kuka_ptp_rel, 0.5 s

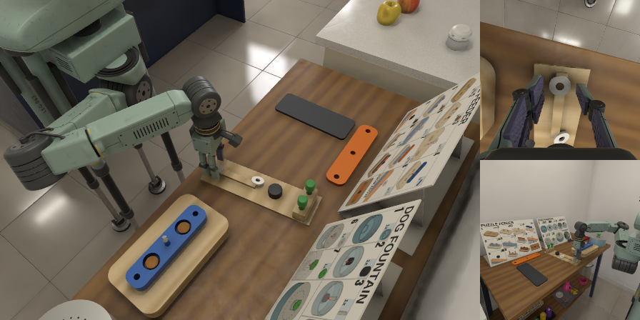R joints 74 107 -71 136 -65 91 51, 536 -6 893, 0 0 -100, -23 97 0, 48. Torso joints 588. Base. Camera 993 -408 1689, -41 45 -80, 80 59 -8

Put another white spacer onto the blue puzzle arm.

PTP_REL {A1 0.10, A2 -0.38, A3 -1.04, A4 0.51, A5 -0.99, A6 -0.58, A7 0.03}
GRIP(29.4)
